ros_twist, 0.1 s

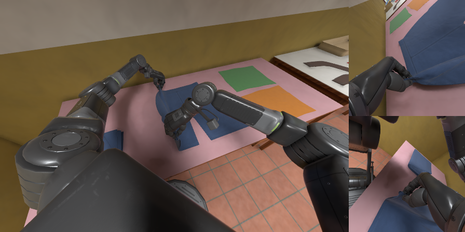R 269 167 964, 0 0 -100, -75 66 -1, 0, tips 14 38 124, 21 51 126, 6 51 127, -13 47 122, -28 49 109. L 569 473 886, 0 0 -100, -82 57 0, 1, tips 16 -35 125, 22 -51 126, 4 -51 125, -13 -47 122, -28 -49 110. Base. Head 32 52. Camera 66 43 1410, 51 32 -79, 52 -85 -1

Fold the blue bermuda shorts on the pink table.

right_twist: {linear: {x: 0.042, y: -0.035, z: 0.035}, angular: {x: 0.00, y: 0.00, z: 0.00}}
right_gripper: {position: 0.000}
right_thumb: {thumb_x: 0.000, thumb_y: 0.000, thumb_z: 0.000}
right_index: {index_x: 0.000, index_y: 0.000, index_z: 0.000}
right_middle: {middle_x: 0.000, middle_y: 0.000, middle_z: 0.000}
right_ring: {ring_x: 0.000, ring_y: 0.000, ring_z: 0.000}
right_little: {little_x: 0.000, little_y: 0.000, little_z: 0.000}
left_twist: {linear: {x: 0.014, y: -0.006, z: 0.019}, angular: {x: 0.00, y: 0.00, z: 0.00}}
left_gripper: {position: 0.000}
left_thumb: {thumb_x: 0.000, thumb_y: 0.000, thumb_z: 0.000}
left_index: {index_x: 0.000, index_y: 0.000, index_z: 0.000}
left_middle: {middle_x: 0.000, middle_y: 0.000, middle_z: 0.000}
left_ring: {ring_x: 0.000, ring_y: 0.000, ring_z: 0.000}
left_little: {little_x: 0.000, little_y: 0.000, little_z: 0.000}
cmd_vel: {linear: {x: 0.000, y: 0.000}, angular: {z: 0.00}}
head: {pan: 0.00, tilt: 0.00}
